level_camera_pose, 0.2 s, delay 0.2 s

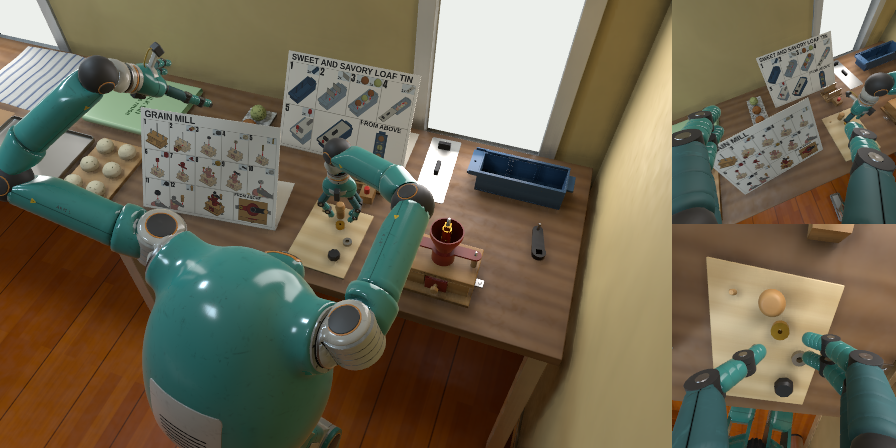R -39 1263 1069, 0 100 -2, 99 0 -16, 38, tips 0 -28 145, 12 27 146, -12 27 147. L -378 827 1094, 46 61 64, 71 18 -68, 126, tips 0 75 145, 12 -74 147, -12 -74 147. Base. Camera 1338, -3 77 63, 100 4 0
R490816517500600498599500484038t500500500i500500500m500500500 L405707524546561564571518432126t500500500i500500500m500500500 B500500500

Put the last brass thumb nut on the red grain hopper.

R489817518500600499598500481038 L406706523546561564571518432126
